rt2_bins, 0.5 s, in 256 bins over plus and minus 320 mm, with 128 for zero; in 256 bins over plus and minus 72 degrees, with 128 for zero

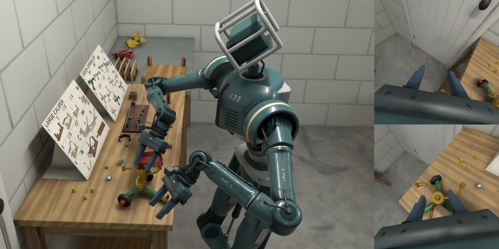R 451 -22 143, 55 30 -78, 48 -87 0, 54. L 471 287 189, 71 6 -70, 9 -100 0, 56. Base. Camera 702 1311 1111, -26 -82 -51, -95 30 1

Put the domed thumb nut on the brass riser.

0 136 105 142 121 138 115 130 128 128 128 128 128 128 126 128 128 128
